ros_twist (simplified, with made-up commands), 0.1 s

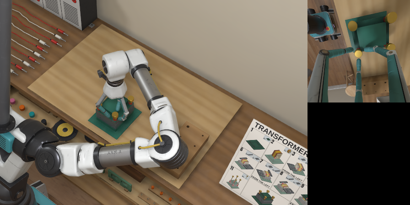R 424 -186 923, 0 0 -100, 77 -64 0, 37, tips 0 -25 200, 22 13 199, -21 13 200. Base. Camera -334 -824 2343, 51 31 -80, 60 -80 6

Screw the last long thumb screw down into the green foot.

twist: {linear: {x: -0.002, y: -0.003, z: -0.006}, angular: {x: 0.00, y: 0.00, z: 2.16}}
gripper: {position: 0.024}
thumb: {thumb_x: 0.000, thumb_y: 0.060, thumb_z: 0.000}
index: {index_x: -0.050, index_y: -0.030, index_z: 0.000}
middle: {middle_x: 0.050, middle_y: -0.030, middle_z: 0.000}
cmd_vel: {linear: {x: 0.000, y: 0.000}, angular: {z: 0.00}}
